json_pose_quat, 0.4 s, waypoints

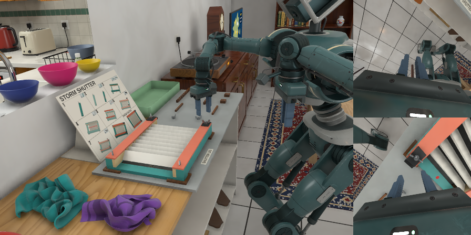R 419 -135 113, 0 0 -100, 84 54 0, 46. L 255 330 253, 0 0 -100, -8 -100 0, 18. Base. Camera 613 1101 616, -6 -92 -39, -100 8 -5
{"right": {"position": [0.419, -0.135, 0.113], "rotation": [0.003, 0.482, 0.876, -0.001], "gripper": 0.046}, "left": {"position": [0.255, 0.330, 0.253], "rotation": [0.002, 0.999, -0.038, -0.001], "gripper": 0.018}, "base": [0.000, 0.000, 0.000]}

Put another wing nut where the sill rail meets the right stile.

{"right": {"position": [0.422, -0.283, 0.064], "rotation": [-0.001, 0.641, 0.767, -0.002]}}
